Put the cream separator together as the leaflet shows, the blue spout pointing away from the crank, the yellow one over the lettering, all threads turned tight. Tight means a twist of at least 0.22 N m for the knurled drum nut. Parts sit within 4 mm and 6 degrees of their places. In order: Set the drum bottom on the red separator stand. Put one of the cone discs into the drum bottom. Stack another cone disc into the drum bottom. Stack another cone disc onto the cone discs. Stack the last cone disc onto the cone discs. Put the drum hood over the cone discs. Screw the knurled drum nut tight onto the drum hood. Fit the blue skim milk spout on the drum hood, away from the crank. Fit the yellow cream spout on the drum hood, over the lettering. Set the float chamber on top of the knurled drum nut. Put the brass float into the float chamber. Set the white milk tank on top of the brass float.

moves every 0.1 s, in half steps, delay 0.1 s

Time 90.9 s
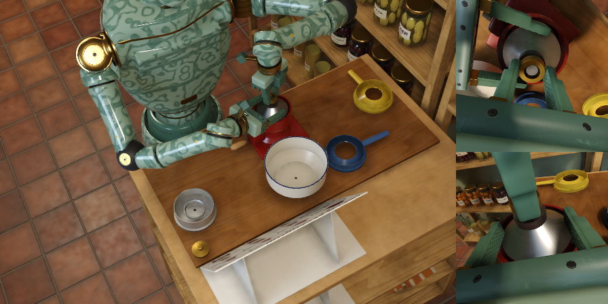C554 R504846546570523567570497428080e398858512 L504839545501600501570499572033e557798590

L496500498500608502500
L496502500500606502500
L496502500500606502500
L498500500500608504500
L498502500500608504500
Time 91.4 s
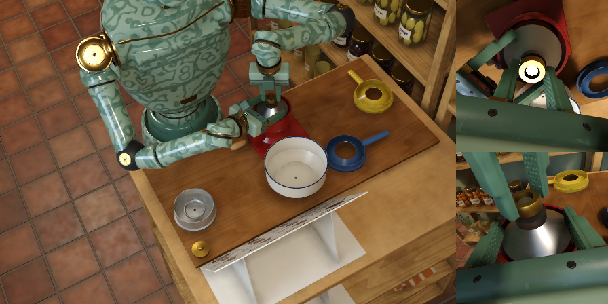C554 R504846546570523567570498428080e398858512 L504839544501600500595499470033e556808587

L496502500500606502500
L496502500502606500500
L498502500502606500500
L498502500500608502500
L498502500500608502500
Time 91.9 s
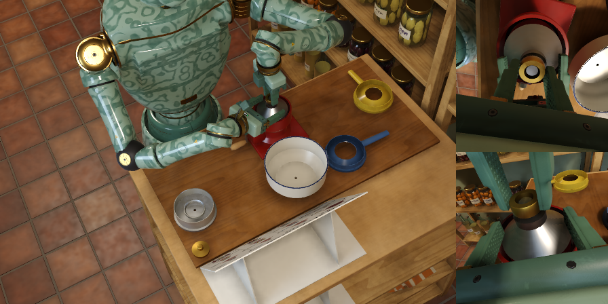C554 R504846546570523567570497428080e398858512 L504839544501600500537500407033e554814585

R500522502 L498502500500596502500
L498502498500576502500
L498502498498550502500
L498502498498524502500
hold
